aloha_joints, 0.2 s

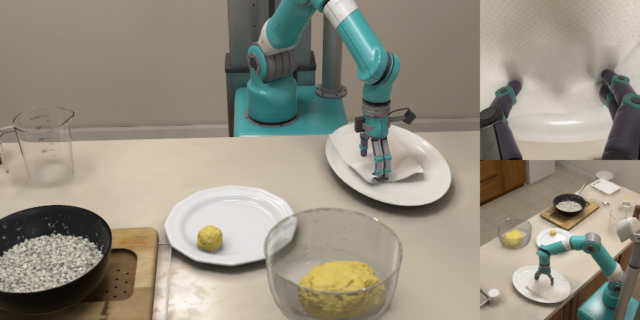R joints -31 28 95 -18 67 -2, 410 211 23, 0 0 -100, 97 25 0, 86, tips 0 -51 123, 10 51 124, -10 49 124. Torso joints 518. Camera 1841 -39 916, -85 -2 -52, -1 100 -3
[-0.541, 0.497, 1.651, -0.314, 1.161, -0.035, 0.81, 0.000, -0.051, 0.123, 0.010, 0.051, 0.124, -0.010, 0.049, 0.124, 0.518]

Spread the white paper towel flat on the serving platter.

[-0.541, 0.505, 1.658, -0.307, 1.142, -0.029, 0.84, 0.000, -0.052, 0.122, 0.010, 0.052, 0.123, -0.010, 0.052, 0.124, 0.518]
